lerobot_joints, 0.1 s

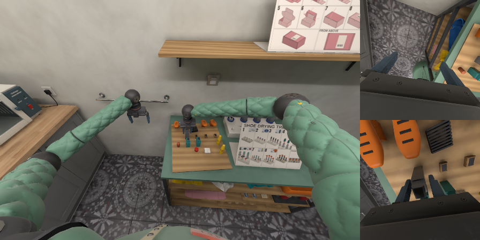R joints 79 24 -109 90 -101 67 -117, 771 -10 901, 0 -1 -100, 12 -99 1, 44. L joints 39 45 -41 102 58 -103 42, 759 330 1006, 0 0 -100, 6 -100 0, 110. Torso joints 874. Base. Camera 148 8 1637, 71 4 -70, 6 -100 0
{"right_j1.pos": 79.2, "right_j2.pos": 23.7, "right_j3.pos": -108.8, "right_j4.pos": 89.7, "right_j5.pos": -101.1, "right_j6.pos": 67.2, "right_j7.pos": -117.1, "right_grip.pos": 40, "left_j1.pos": 38.7, "left_j2.pos": 44.9, "left_j3.pos": -40.9, "left_j4.pos": 102.1, "left_j5.pos": 57.7, "left_j6.pos": -102.6, "left_j7.pos": 41.5, "left_grip.pos": 100, "t1.pos": 874.5, "forward.pos": 0.0, "left.pos": 0.0, "turn_left.pos": 0.0}

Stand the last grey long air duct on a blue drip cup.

{"right_j1.pos": 79.2, "right_j2.pos": 23.7, "right_j3.pos": -108.8, "right_j4.pos": 89.6, "right_j5.pos": -101.0, "right_j6.pos": 67.2, "right_j7.pos": -117.1, "right_grip.pos": 18, "left_j1.pos": 38.7, "left_j2.pos": 44.9, "left_j3.pos": -41.0, "left_j4.pos": 102.1, "left_j5.pos": 57.7, "left_j6.pos": -102.6, "left_j7.pos": 41.5, "left_grip.pos": 100, "t1.pos": 874.5, "forward.pos": 0.0, "left.pos": 0.0, "turn_left.pos": 0.0}
